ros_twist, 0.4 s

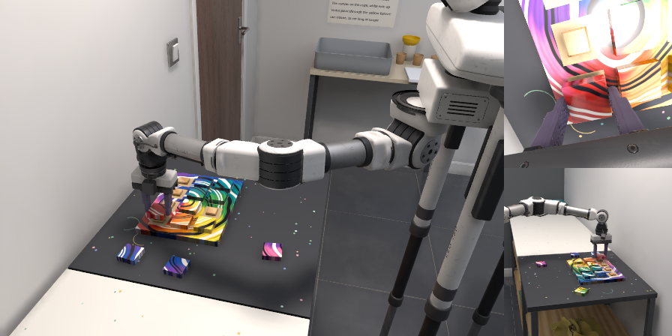R 868 103 55, 0 -1 -100, -100 -1 0, 49. Base. Camera 439 934 749, 17 -83 -52, -98 -22 3

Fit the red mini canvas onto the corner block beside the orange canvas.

twist: {linear: {x: -0.003, y: 0.004, z: -0.032}, angular: {x: 0.00, y: 0.00, z: 0.00}}
gripper: {position: 0.048}
cmd_vel: {linear: {x: 0.000, y: 0.000}, angular: {z: 0.000}}
